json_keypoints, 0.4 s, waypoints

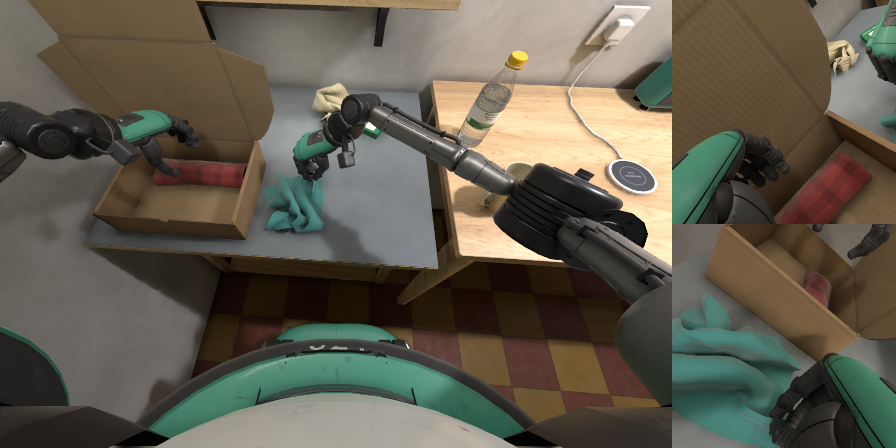R 526 58 28, 0 0 -100, 11 99 0, 0, tips 16 42 122, 20 55 125, 5 40 122, -13 47 121, -28 49 109. L 492 318 137, 13 -5 -99, -93 34 -14, 58, tips 15 -10 124, 21 -83 125, 4 -84 125, -12 -84 121, -28 -86 109. Base. Head 0 55. Camera 128 0 543, 46 0 -89, 0 -100 0
{"right": {"points": [525.8, 58.5, 147.7, 525.0, 48.1, 27.8, 527.1, 68.0, 27.7], "thumb": [16.2, 42.1, 121.5], "index": [20.0, 54.9, 125.4], "middle": [4.6, 40.4, 122.3], "ring": [-12.8, 47.2, 121.2], "little": [-27.5, 48.9, 109.2]}, "left": {"points": [476.2, 323.1, 255.3, 456.1, 330.8, 131.0, 528.8, 304.4, 142.1], "thumb": [15.0, -10.1, 124.5], "index": [21.0, -83.0, 125.2], "middle": [4.1, -83.5, 125.1], "ring": [-12.5, -84.0, 121.3], "little": [-27.6, -85.9, 109.1]}, "base": [0.0, 0.0, 0.000], "head": [0.001, 0.959]}

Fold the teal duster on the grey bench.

{"right": {"points": [529.5, 36.0, 156.9, 527.5, 25.8, 36.9, 530.2, 46.0, 36.9], "thumb": [18.3, 61.0, 112.6], "index": [19.6, 39.8, 118.7], "middle": [4.6, 39.8, 121.3], "ring": [-12.8, 47.1, 121.2]}, "left": {"points": [476.4, 323.0, 255.1, 456.1, 330.8, 130.7, 528.9, 304.3, 141.8], "thumb": [15.0, -10.5, 124.5], "index": [21.0, -83.0, 125.9], "middle": [4.0, -84.0, 125.0], "little": [-27.4, -85.8, 109.6]}}
